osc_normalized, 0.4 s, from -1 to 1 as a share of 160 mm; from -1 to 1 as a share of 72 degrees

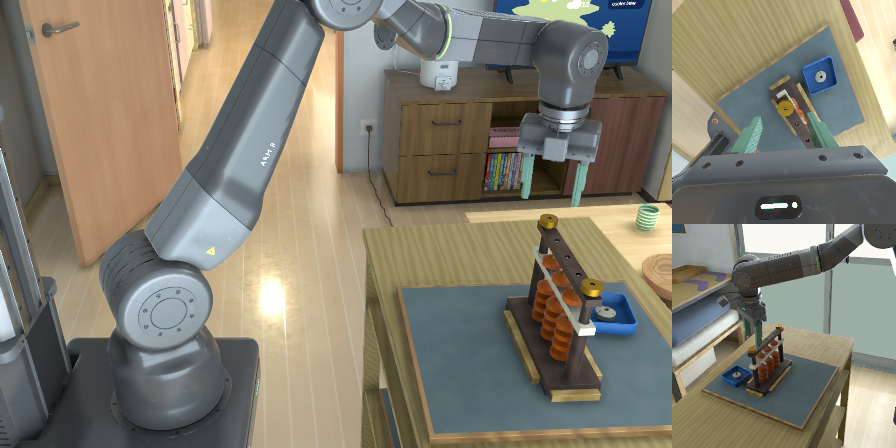R 628 235 1049, 4 2 -100, 91 -41 3, 64. Base. Camera 285 -685 1534, 1 86 -51, 100 -1 0

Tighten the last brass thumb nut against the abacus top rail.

[-0.080, -0.045, 0.162, 0.104, -0.191, 0.000, -0.96, 0.000, 0.000, 0.000]
